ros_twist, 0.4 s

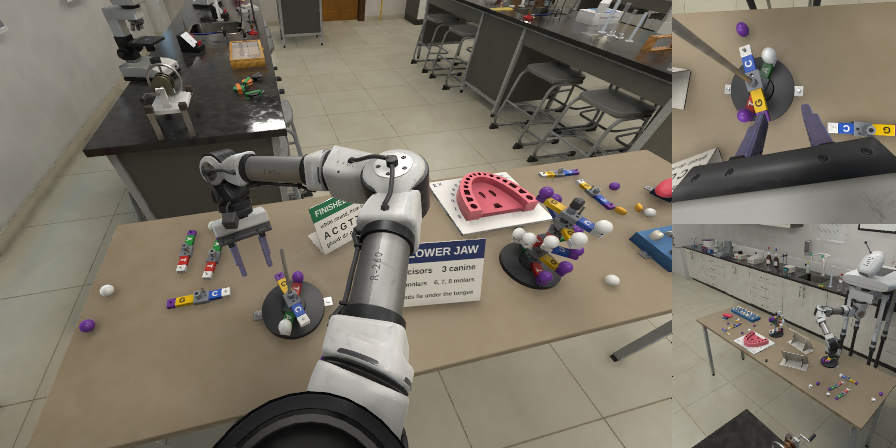R 672 72 116, -48 -12 -87, -25 97 0, 48. Base. Head -13 46. Camera 249 -18 655, 68 -15 -72, -22 -98 0

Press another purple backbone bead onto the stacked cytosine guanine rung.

twist: {linear: {x: 0.004, y: 0.237, z: 0.010}, angular: {x: 0.02, y: -0.08, z: -0.19}}
gripper: {position: 0.048}
cmd_vel: {linear: {x: 0.000, y: 0.000}, angular: {z: 0.000}}
head: {pan: 0.00, tilt: 0.00}
